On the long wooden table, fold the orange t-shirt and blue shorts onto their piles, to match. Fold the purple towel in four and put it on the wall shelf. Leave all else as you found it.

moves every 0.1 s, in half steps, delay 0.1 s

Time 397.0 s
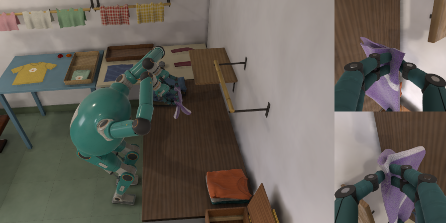C542 R498769563566575500425565508004t500484645i512506645m488505646e456749493 L499770601566575500575434493005t500517645i512495645m488494645e471749671

hold
hold
hold
hold
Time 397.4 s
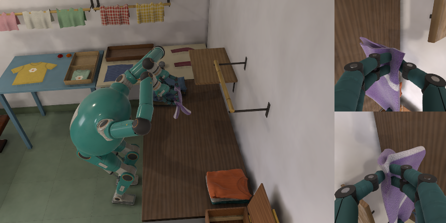C542 R498769563566575500425565508004t500484645i512506645m488505646e456749493 L499770601566575500575434493005t500517645i512495645m488494645e471749671

hold
R500496500 L500494500
R498484501e509498505 L498484501e506496495
R498470501499500498500e515492509 L497470500e509488493
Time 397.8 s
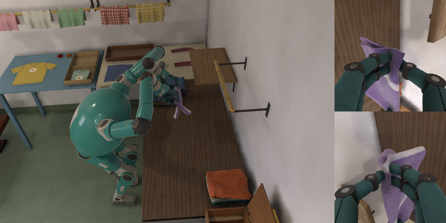C542 R498768563566575500425565507004t500484645i512506645m488505646e457749494 L499768601566575500575434493005t500517645i512495645m488494645e472748670

R498460501e515482509 L497460500e507478492
R497450500e510476510 L498450501e502470493
R497446500e507472509 L498446501e498464494
R500452500e502470506 L499452498500500497500e496464495
